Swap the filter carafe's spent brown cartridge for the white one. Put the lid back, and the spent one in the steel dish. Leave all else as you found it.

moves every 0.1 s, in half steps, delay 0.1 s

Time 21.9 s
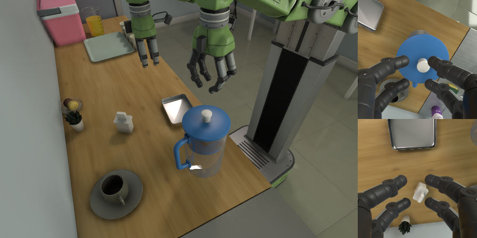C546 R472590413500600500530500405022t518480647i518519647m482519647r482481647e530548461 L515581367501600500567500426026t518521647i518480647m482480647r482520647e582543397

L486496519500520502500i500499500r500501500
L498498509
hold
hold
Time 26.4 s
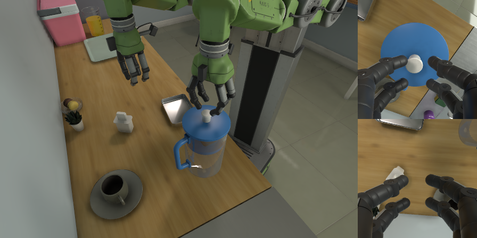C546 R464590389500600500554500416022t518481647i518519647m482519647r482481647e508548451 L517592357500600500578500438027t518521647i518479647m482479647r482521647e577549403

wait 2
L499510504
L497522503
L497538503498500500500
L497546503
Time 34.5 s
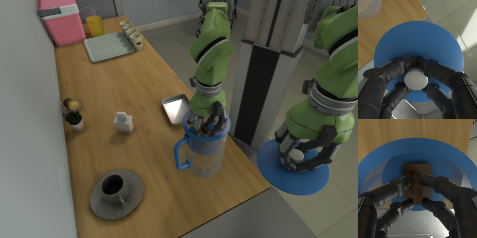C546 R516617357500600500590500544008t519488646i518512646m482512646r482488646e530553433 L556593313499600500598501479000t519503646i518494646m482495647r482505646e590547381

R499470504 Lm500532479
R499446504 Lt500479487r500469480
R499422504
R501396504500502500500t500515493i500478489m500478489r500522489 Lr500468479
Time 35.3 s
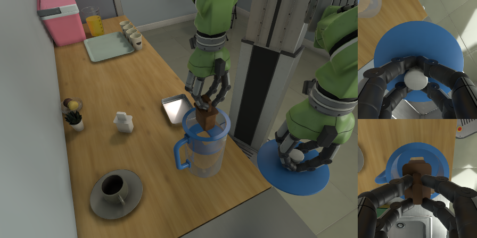C546 R515587359500600499592501539008t519488646i518512646m482512646r482488646e530541434 L556593313500600500598501479000t519503646i518494646m482495647r482505646e590546381

R463468612502514498500
R456498626502512500500 Lr500469479
R452510625504512499500 Lt500478487m500533478r500468479
R440534611504514499500
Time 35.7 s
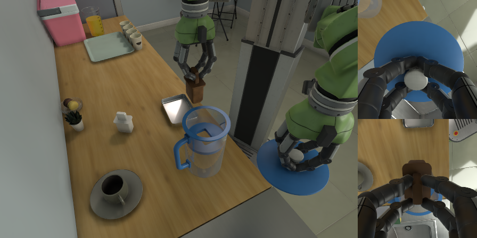C546 R508581381500600498595501531008t519488646i518512646m482512646r482488646e529542451 L556593313500600500598501479000t518503646i518494646m482495647r482505646e590546381

R431554595504516499500
R440570593504514501500 Lt500479487m500532479r500469480
R459572601504512501500
R487570611504510499500 Lr500468479
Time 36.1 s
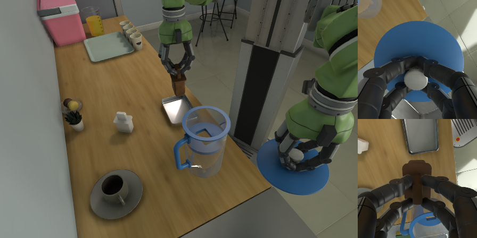C546 R495594403500600499598500520008t519488646i518512646m482512646r482488646e528555470 L556593313500600500598500479000t519503646i518494646m482495647r482505646e590546381

R509566615502508500500 Lt500478487m500533478
R508584594502510500500
R498606566502512500500 Lm500532479
R493612534504512499500 Lt500479487r500469480
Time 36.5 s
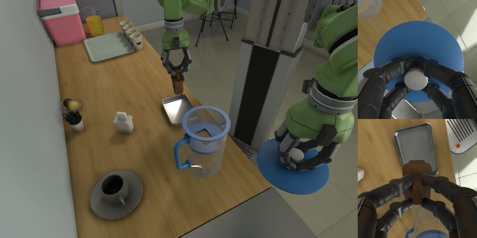C546 R495608421500600499599500514008t519488646i518512646m482512646r482488646e533565484 L556592314499600500598501479000t519503646i518494646m482495647r482505646e590546381

R495600513502510500500
R497572505 Lr500468479
R501542504500504502500 Lt500478487m500533478
R503516503
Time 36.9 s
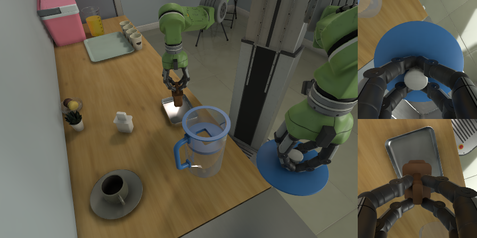C546 R494626423501600500600499508008t519488646i518512646m482512646r482488646e535577488 L556593313500600500598500479000t519503646i518494646m482495647r482505646e590546381

Lm500532479
Re500516498 Lt500479487r500469480
hold
Lr500468479
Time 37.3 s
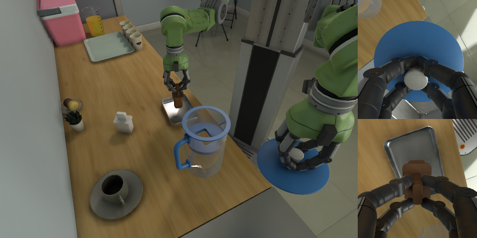C546 R494627424500600500600500508008t519488646i518512646m482512646r482488646e535579488 L556593313499600500598501479000t519503646i518494646m482495647r482505646e590546381

R500500502 Lt500478487m500533478
R500508502
R501520504 Lm500532479
R501532504 Lt500479487r500469480
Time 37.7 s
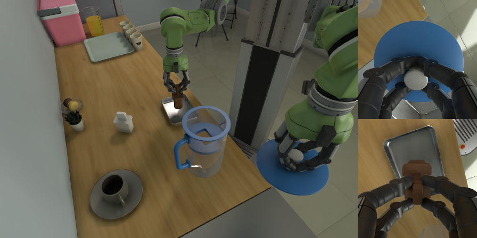C546 R494629423500600500600500508008t519488646i518512646m482512646r482488646e535579488 L556593313500600500598500479000t519503646i518494646m482495647r482505646e590546381

R501538504
R500532502 Lr500469479
R500524502 Lt500478487m500533478r500468479
R500516502498500500500
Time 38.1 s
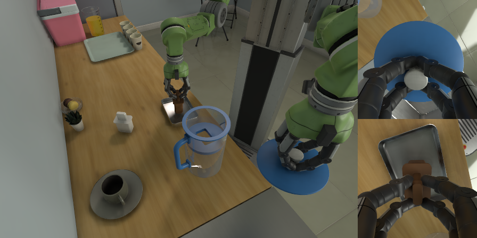C546 R494636423500600500600500508008t519488646i518512646m482512646r482488646e535583488 L556593313500600500598500479000t519503646i518494646m482495647r482505646e590546381

R502514502
R500506502 Lt499479487m500532479r500469480
hold
Lr500468479
Lt500478487m500533478
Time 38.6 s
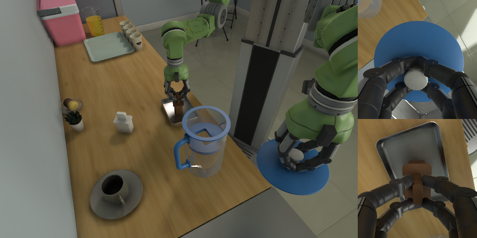C546 R494638423500600500600500508008t519488646i518512646m482512646r482488646e535584489 L556593313500600500598501479000t518503646i518494646m482495647r482505646e590546381

R501502504t499514494i501478490m501479490r501521490
R501504504t500505498i500492497m500492497r500507497 Lm500532479
Rt500499500i500501500m500501500r500499500 Lt500479487r500469480
R503506503t500499500m500501500r500499500
Rt500499500i500502500m500502500r500499500 Lr500468479
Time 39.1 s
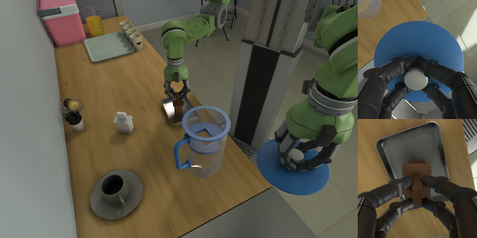C546 R494638423500600500600500508010t519487646i518513646m482513646r482487646e535584489 L556593313500600500598501479000t519503646i518494646m482495647r482505646e590546381

Rt500498500i500502500m500502500r500499500 Lt500478487m500533478
Rt500494500i500506500m500506500r500494500
Rt500492500i500507500m500507500r500492500 Lm500532479
Rt500495500r500494500 Lt500479487r500469480
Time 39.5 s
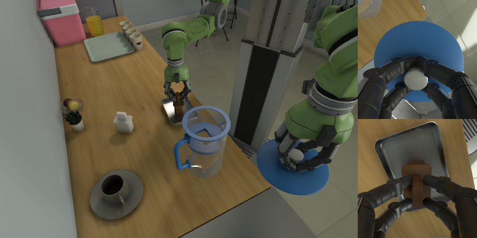C546 R494639423500600500600500508016t519484646i518516646m482516646r482484646e536584489 L556593313500600500598500479000t519503646i518494646m482495647r482505646e590546381

hold
Lr500468479
R498498502 Lt500478487m500533478
R498490502
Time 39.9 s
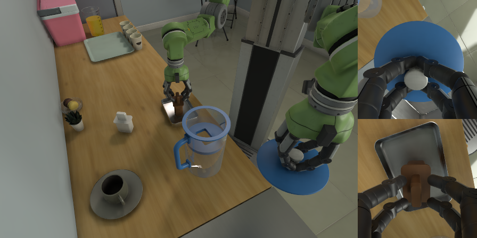C546 R494639423500600500600500508027t519479646i518521646m482521646r482479646e536584489 L556593313500600500598500479000t519503646i518494646m482495647r482505646e590546381

R500478502 Lm500532479
R500454502500492500500 Lt500479487r500469480
R496432499500480500500
R469426488500460500500 Lr500469479
